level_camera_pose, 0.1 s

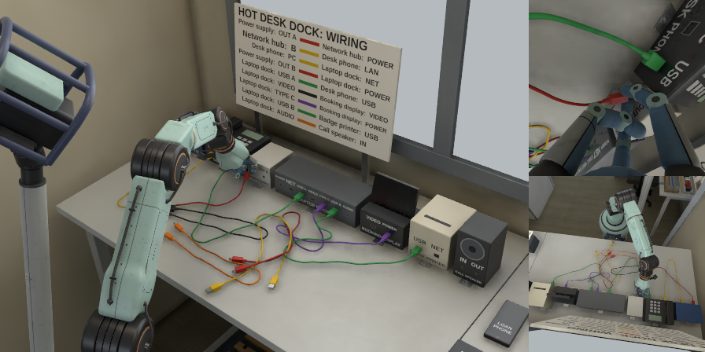R -130 1138 1606, 29 91 31, 59 -42 69, 28, tips 0 29 102, 16 6 149, -2 20 147. Base. Camera 1179, -4 58 81, 100 7 0
R467785652529591531559458569028t500500500i500500500m500500500 B500500500

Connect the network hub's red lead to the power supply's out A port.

R467785650526592530559460570028t500500501i483512495m511495494
